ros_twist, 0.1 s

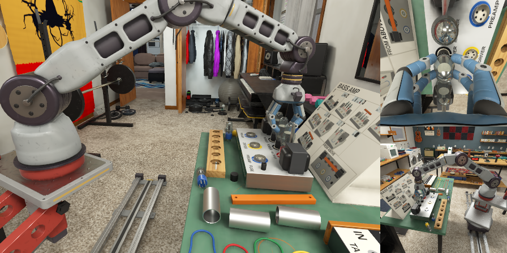R 754 -551 133, -2 2 -100, -41 91 2, 26, tips 19 -20 145, 18 23 146, -18 21 145, -18 -19 146. Camera -29 -609 391, 83 44 -34, 47 -88 1

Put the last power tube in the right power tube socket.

twist: {linear: {x: 0.000, y: 0.000, z: 0.000}, angular: {x: 0.00, y: 0.00, z: 0.00}}
gripper: {position: 0.041}
thumb: {thumb_x: 0.000, thumb_y: -0.027, thumb_z: 0.010}
index: {index_x: 0.000, index_y: 0.018, index_z: 0.010}
middle: {middle_x: 0.000, middle_y: 0.018, middle_z: 0.010}
ring: {ring_x: 0.000, ring_y: -0.025, ring_z: 0.000}
